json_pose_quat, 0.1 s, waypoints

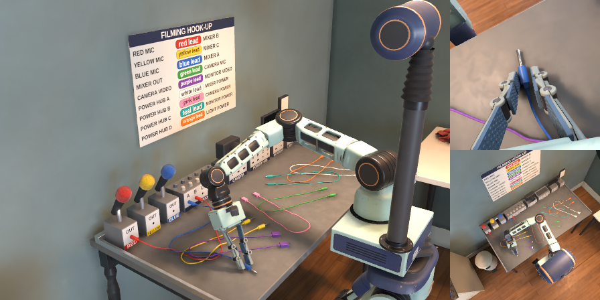R 329 288 24, -49 10 -86, 21 98 0, 22. Base. Camera -361 1251 899, 57 -73 -39, -79 -61 -3
{"arm": {"position": [0.329, 0.288, 0.024], "rotation": [0.260, -0.100, -0.960, -0.027], "gripper": 0.022}, "base": [0.000, 0.000, 0.000]}

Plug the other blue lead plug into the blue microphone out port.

{"arm": {"position": [0.330, 0.289, 0.025], "rotation": [0.259, -0.099, -0.960, -0.026], "gripper": 0.000}}
